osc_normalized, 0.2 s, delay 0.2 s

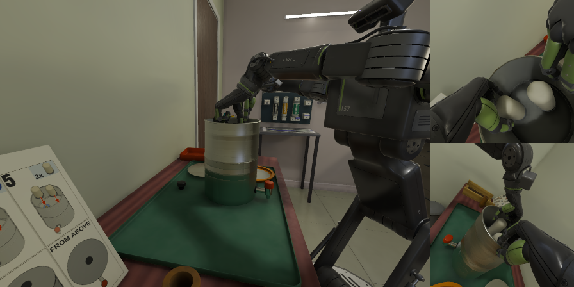R 436 -198 280, 20 16 -97, 73 63 26, 0, tips 15 41 124, 25 53 125, 3 53 125, -10 43 56, -22 42 51. L 542 -104 255, 0 0 -100, -85 53 0, 39, tips 15 -10 125, 15 -84 126, 7 -43 73, -10 -40 63, -21 -39 58. Base. Camera 766 503 359, -28 -93 -23, -96 28 1

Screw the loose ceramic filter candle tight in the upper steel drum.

[0.000, -0.002, 0.000, 0.000, 0.000, 0.000, 1.00, 0.000, 0.000, 0.000, 0.000, 0.000, 0.000, 0.000, 0.000, 0.000, 0.000, 0.000, 0.000, 0.000, 0.000, 0.000, -0.002, 0.001, 0.002, -0.005, -0.006, 0.565, 0.19, 0.000, 0.000, 0.000, 0.000, 0.000, 0.000, 0.000, 0.000, 0.000, 0.000, 0.001, 0.008, 0.000, 0.000, 0.000, 0.000, 0.000, 0.000]
